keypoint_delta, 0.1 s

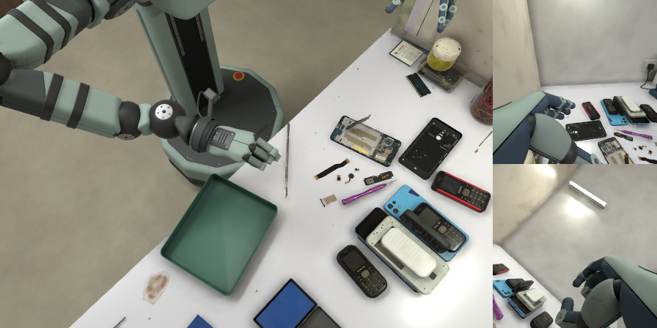R 2 629 292, 70 68 -20, 57 -71 -41, 10, tips 14 23 90, 14 55 92, 5 37 62, -9 34 56. L 282 563 551, -38 66 -65, -86 -1 50, 81, tips 13 10 103, 18 -89 104, 3 -89 105, -11 -90 102. Camera 803, -6 91 41, 100 7 0

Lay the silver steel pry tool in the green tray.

R506518511499502510503502518t500501500i500500499m500500500r500500500 L500500500500500500500500500
